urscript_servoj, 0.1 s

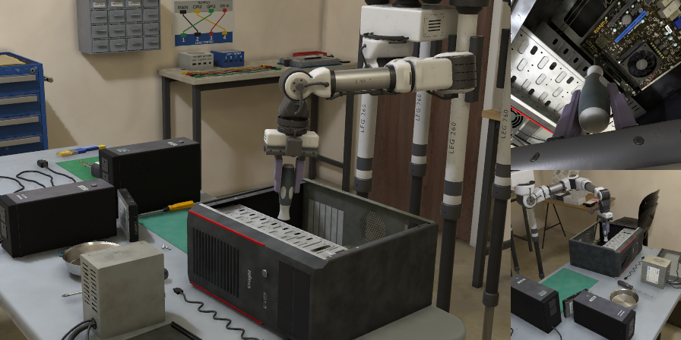R joints -68 100 91 103 82 83 91, 739 142 238, 8 -1 -100, -82 57 -7, 31. Torso joints 675. Base. Camera 1837 1256 731, -64 -71 -28, -75 67 1
servoj([-1.1919, 1.7451, 1.5945, 1.7912, 1.4398, 1.4416, 1.5848])
rq_move(183)
set_torso([0.675])
set_base([0.000, 0.000, 0.0000])

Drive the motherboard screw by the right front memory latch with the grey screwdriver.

servoj([-1.1940, 1.7630, 1.6055, 1.7947, 1.4268, 1.4288, 1.0346])
rq_move(205)
set_base([0.000, 0.000, 0.0001])
